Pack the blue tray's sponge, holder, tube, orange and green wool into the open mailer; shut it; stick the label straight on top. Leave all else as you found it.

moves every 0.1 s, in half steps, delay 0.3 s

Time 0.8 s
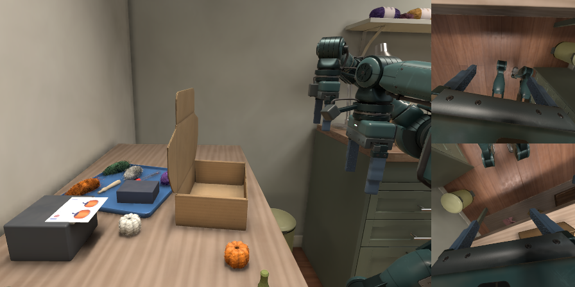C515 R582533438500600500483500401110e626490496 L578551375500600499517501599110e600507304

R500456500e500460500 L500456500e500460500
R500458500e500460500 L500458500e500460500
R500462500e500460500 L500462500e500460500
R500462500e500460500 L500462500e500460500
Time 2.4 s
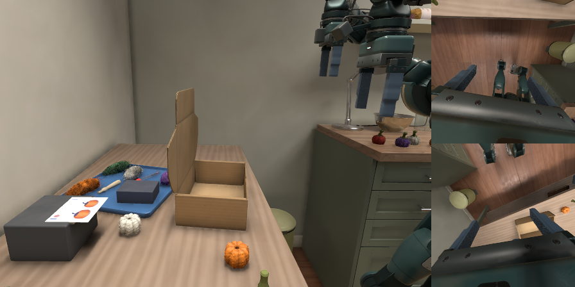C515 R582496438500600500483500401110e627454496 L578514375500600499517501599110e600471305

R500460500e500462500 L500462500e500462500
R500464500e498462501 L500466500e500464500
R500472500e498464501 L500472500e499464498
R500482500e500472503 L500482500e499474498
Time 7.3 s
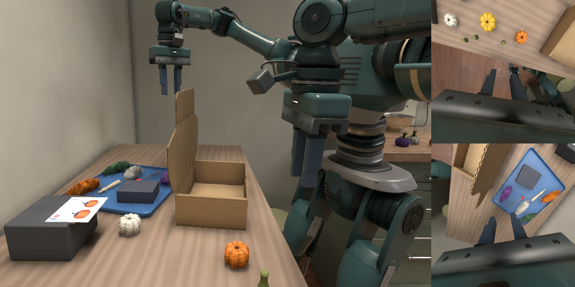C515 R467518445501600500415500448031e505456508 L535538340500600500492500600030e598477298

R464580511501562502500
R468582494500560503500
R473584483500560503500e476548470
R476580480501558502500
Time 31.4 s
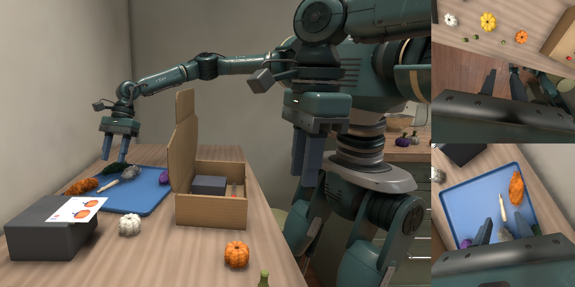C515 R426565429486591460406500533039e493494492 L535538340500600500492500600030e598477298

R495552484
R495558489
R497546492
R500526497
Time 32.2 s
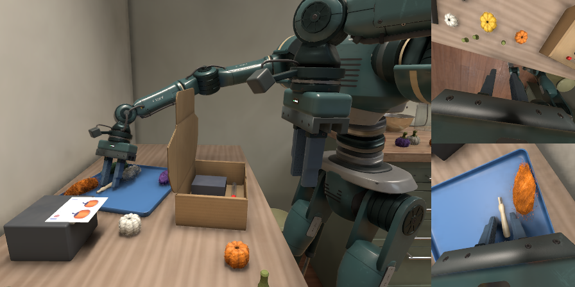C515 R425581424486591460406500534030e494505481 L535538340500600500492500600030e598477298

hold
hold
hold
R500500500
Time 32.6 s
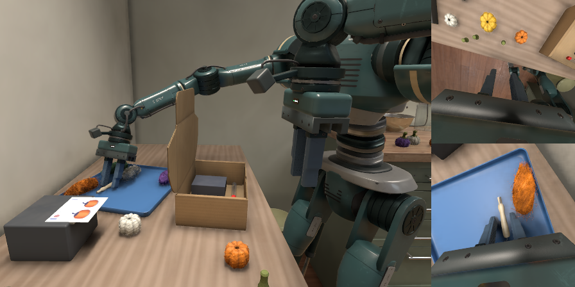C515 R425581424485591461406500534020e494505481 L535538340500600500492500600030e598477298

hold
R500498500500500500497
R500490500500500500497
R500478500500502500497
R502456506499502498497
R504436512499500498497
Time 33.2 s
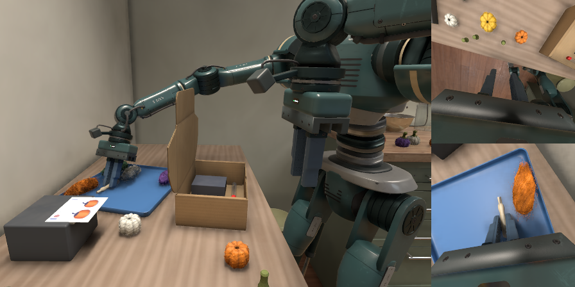C515 R425580424485591461406500534012e494504481 L535538340500600500492500600030e598477298

R507426520500498500497e497446544
R509426523500500500497e501442546
R508442521500500500497
R506464515500500500497
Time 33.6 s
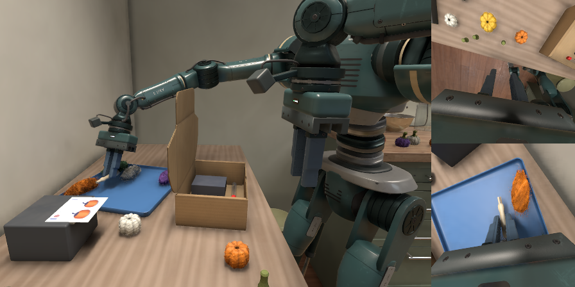C515 R425569426485591460406500535012e493495489 L535538340500600500492500600030e598477298

R503482508499500498497
R501494502499500498497
R500500500500500500497
R499500498500500500497
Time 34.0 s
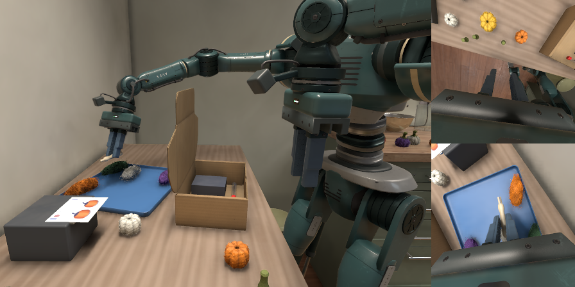C515 R427558430485591460406500535012e494489495 L535538340500600500492500600030e598476298

R500500500500500500497
R501500502500500500497
R511500512502498499497
R526500523504496499497
R548500539506492498497
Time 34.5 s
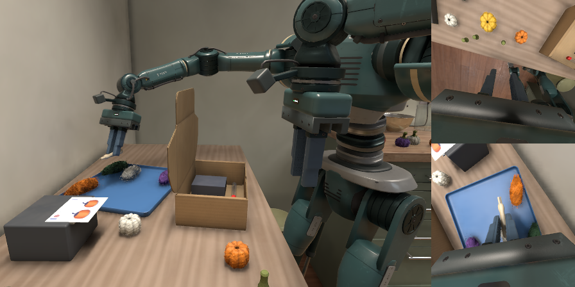C515 R427558430485591460406500535012e494489495 L535538340500600500492500600030e598476298

R566500553508490497497
R579502564510488497497
R585502566510486497497
R587500568509486496497
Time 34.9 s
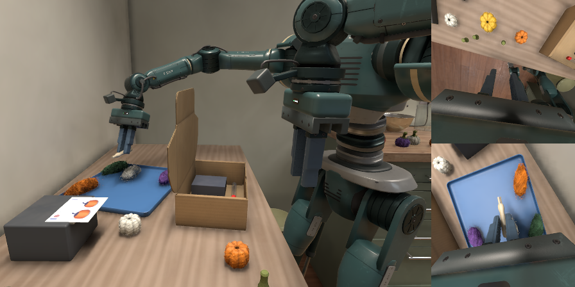C515 R437558439488592464405500530012e497485507 L535538340500600500492500600030e598476298

R585500569511488495497e545482571
R585500569512488496497
R585502566512486496497
R589500554509486496497
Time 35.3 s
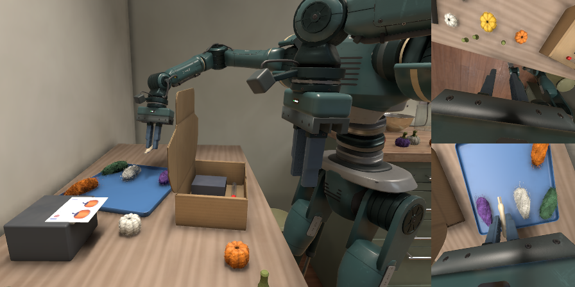C515 R456558454493595470402499520012e506481524 L535538340500600500492500600030e598477298

R591498540509488496497
R596496519508492497500
R602494500506496498497
R603492489
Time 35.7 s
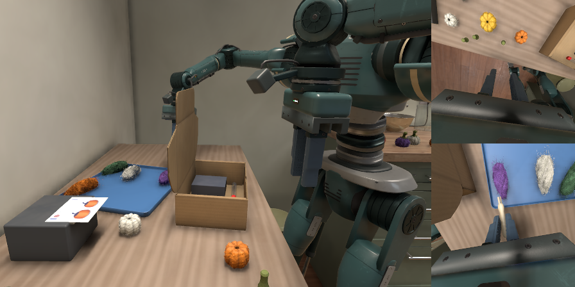C515 R475558466497597477401500511012e517482538 L535538340500600500492500600030e598477298

R600492481
R584494466499500498500
R566496447
R542500422
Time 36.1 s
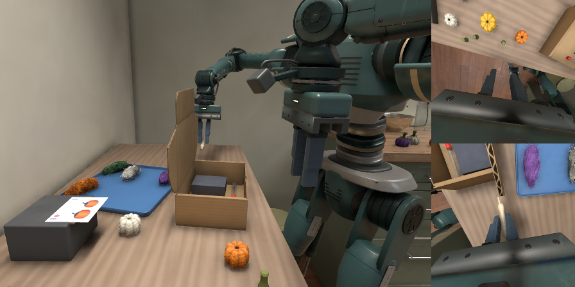C515 R498556464498598480400499509012e525485544 L535538340500600500492500600030e598477298

R524504404
R513504396
R511504396e424488389
R512504395e436488388
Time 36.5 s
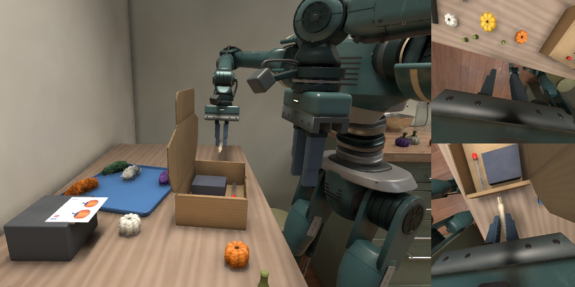C515 R508556449498598480400500509012e512482532 L535538340500600500492500600030e598476298

R512504395e448492382
R512504395
R511504396
R510506399
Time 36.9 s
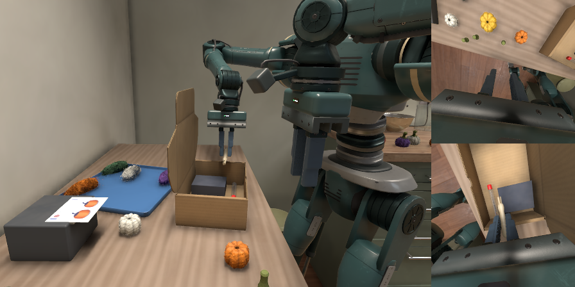C515 R511557425498598480400500509012e497480506 L535538340500600500492500600030e598476298

R509512404
R509528427
R506546451498498501500e500524446
R502562476
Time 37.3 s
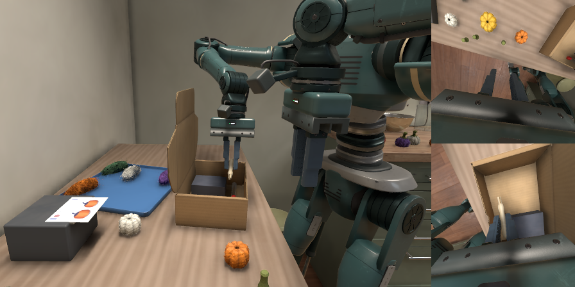C515 R514559403499598480400501509012e493482482 L535538340500600500492500600030e598476298

R500570493
R500566503
R500550503
R500532500
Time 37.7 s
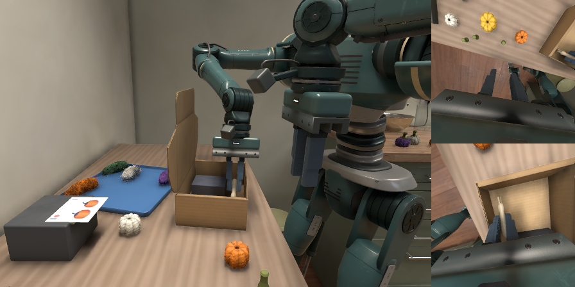C515 R515572396499598479400500509012e493490473 L535538340500600500492500600030e598476298

R500516500
hold
R498502501
hold
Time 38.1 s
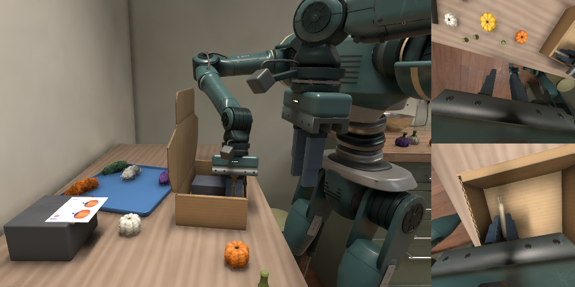C515 R515580396498598479400500509012e493495472 L535538340500600500492500600030e598476298

hold
R500500500500500500510
hold
hold
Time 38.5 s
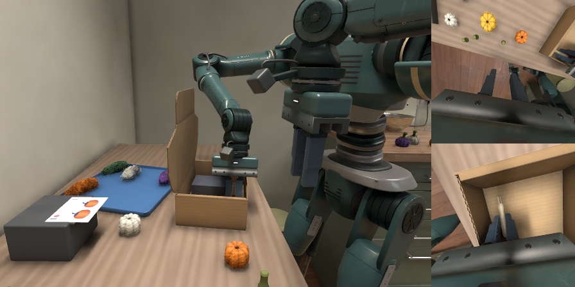C515 R514580396499598479400500508012e493495472 L535538340500600500492500600030e598476298

hold
R500498500
R500484500
R500464500
R500438500e496456508
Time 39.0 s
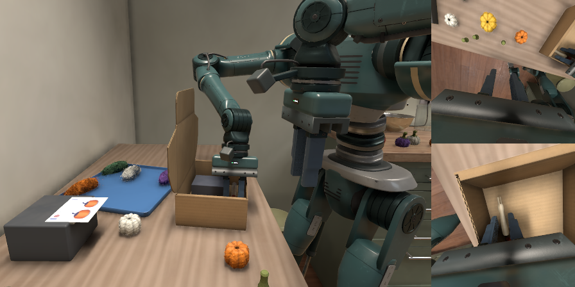C515 R514580396499598479400500509022e493495472 L535538340500600500492500600030e598476298

R501418504
R496418522
R492430543
R489450570502502499500
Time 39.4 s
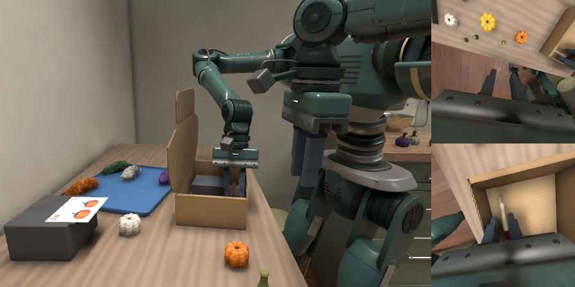C515 R514570396498598479400500508022e493487474 L535538340500600500492500600030e598477298

R486464589
R484474601
R485478602e528486613
R487478604e540486617
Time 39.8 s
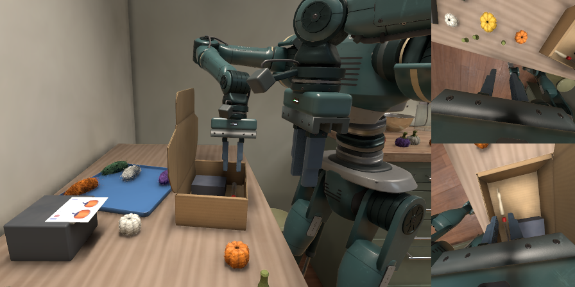C515 R512556408498598479400500509022e494479491 L535538340500600500492500600030e598477298

R485476605e553494617
R482476605e565504616
R483478602e573510607
R479480600
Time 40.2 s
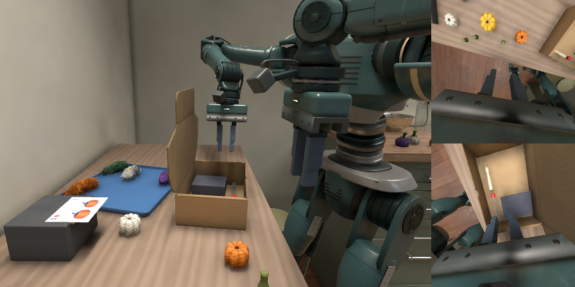C515 R509550431498598479400500509022e503477518 L535538340500600500492500600030e598477298

R467484591
R447492573500502500500
R424500553498506501500
R409508534494512502500
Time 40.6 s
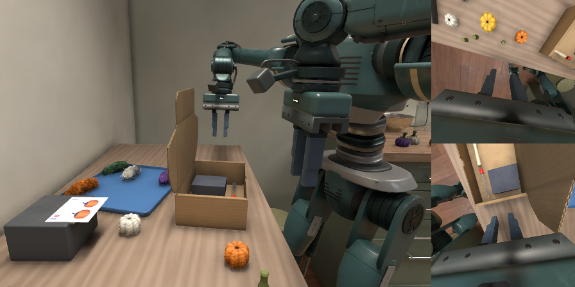C515 R505545453498598479400500509022e520481540 L535538340500600500492500600030e598476298

R399512517491518501500
R399514494490522503500
R401514473486524505500e460488465
R403516455486524508500
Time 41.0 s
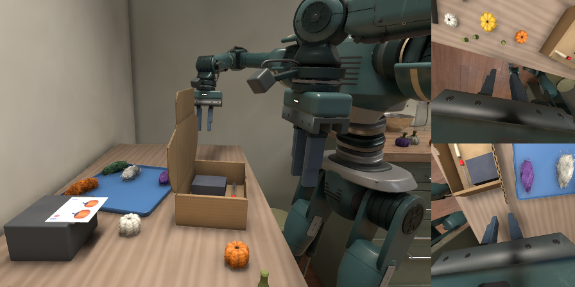C515 R487546464496597475401500516022e523483543 L535538340500600500492500600030e598476298

R404516443488524507500
R406518439488526507500
R406516439486526508500
R406516439487524509500e453508435
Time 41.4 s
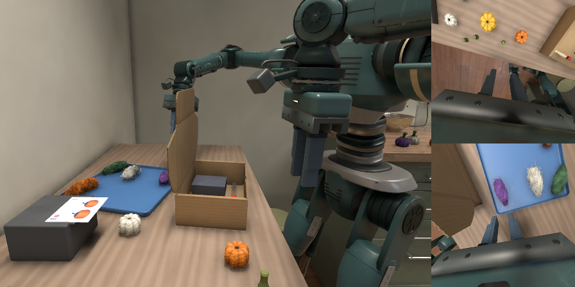C515 R466549457488594467405500532022e513482533 L535538340500600500492500600030e598477298

R405516438487524509500e457506430
R407516437485526511500
R408516438488526511500
R410514442488524511500
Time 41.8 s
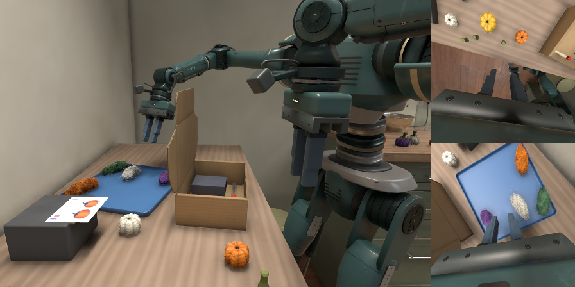C515 R445552444477589461413499550022e502483518 L535538340500600500492500600030e598477298

R418514446487522509500
R439512458490516507500
R462506471494510505500
R481502484497506502500
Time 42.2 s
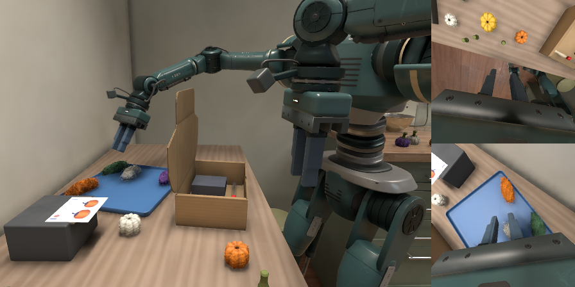C515 R425556431464584459424499565022e495489502 L535538340500600500492500600030e598477298

hold
hold
hold
hold
